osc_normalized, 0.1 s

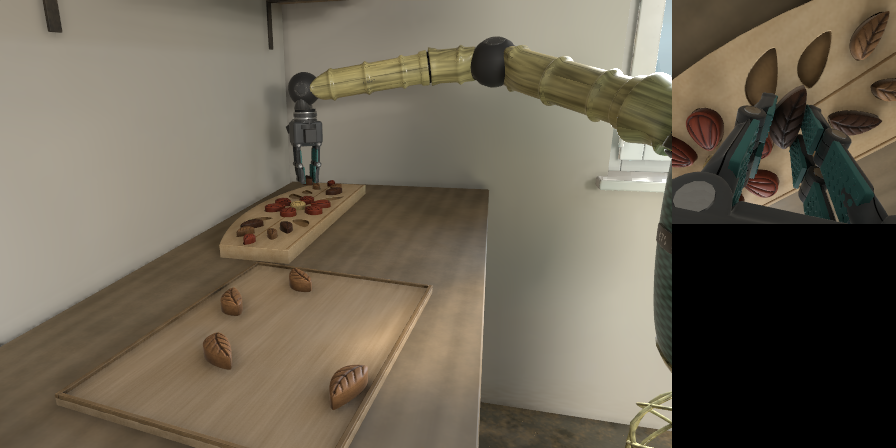R 903 -550 89, -1 2 -100, -82 -57 -1, 25. Base. Camera 465 766 362, 25 -92 -29, -97 -26 -2

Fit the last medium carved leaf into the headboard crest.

[0.029, -0.090, -0.028, 0.000, 0.000, 0.000, 0.73, 0.000, 0.000, 0.000]
